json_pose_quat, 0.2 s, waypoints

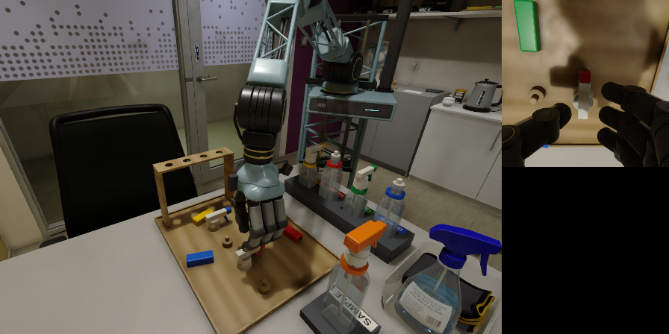R 902 -122 105, 11 -2 -99, 59 81 5, 31, tips 0 -28 175, 30 26 178, 0 26 178, -30 27 178. Base. Camera 1329 19 508, -84 -29 -47, -33 94 2
{"arm": {"position": [0.902, -0.122, 0.105], "rotation": [0.057, 0.311, 0.949, 0.008], "gripper": 0.031, "thumb": [0.000, -0.028, 0.175], "index": [0.030, 0.026, 0.178], "middle": [0.000, 0.026, 0.178], "ring": [-0.030, 0.027, 0.178]}, "base": [0.000, 0.000, 0.000]}

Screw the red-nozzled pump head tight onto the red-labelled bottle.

{"arm": {"position": [0.903, -0.122, 0.077], "gripper": 0.032, "thumb": [0.000, -0.028, 0.176], "index": [0.030, 0.026, 0.177], "middle": [0.000, 0.027, 0.178]}, "base": [0.000, 0.000, 0.001]}
